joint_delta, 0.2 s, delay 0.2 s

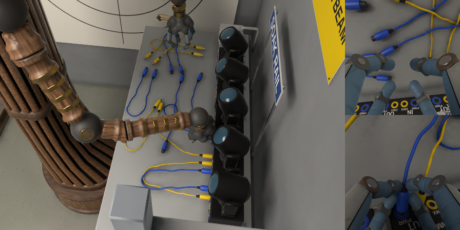R joints 42 28 -68 75 43 -73 -30, 694 -132 68, 11 34 -93, 64 69 33, 19, tips 0 -14 178, 19 2 178, 2 25 178, -20 -5 175. L joints 87 39 -105 109 37 -91 -29, 545 352 158, 9 -2 -100, -58 82 -7, 43, tips 0 32 179, 31 0 178, 0 -31 178, -31 0 179. Torso joints 656. Base. Camera 632 -954 1391, -5 57 -82, 99 12 2

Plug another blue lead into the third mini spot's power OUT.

R583436466564429567480481t500530477i457498465m497457468r536505472 L501500500502500499500499t500500500i500500500m500500500r499500500 B500500500
